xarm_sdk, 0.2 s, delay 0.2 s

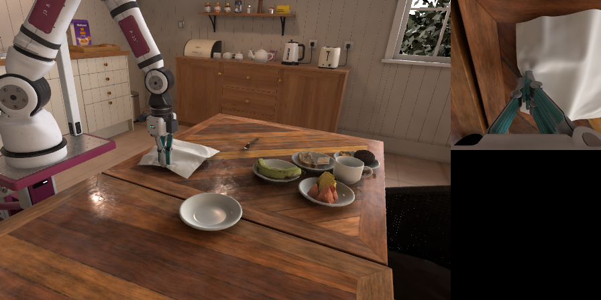R 658 191 31, 0 0 -100, 0 100 0, 0. Camera 1187 -468 422, -40 83 -39, 90 44 4
arm.set_servo_cartesian([658.4, 191.0, 31.2, -179.7, 0.1, -179.9])
arm.set_gripper_position(0)

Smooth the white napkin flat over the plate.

arm.set_servo_cartesian([658.7, 203.3, 30.2, -179.7, 0.0, -179.9])
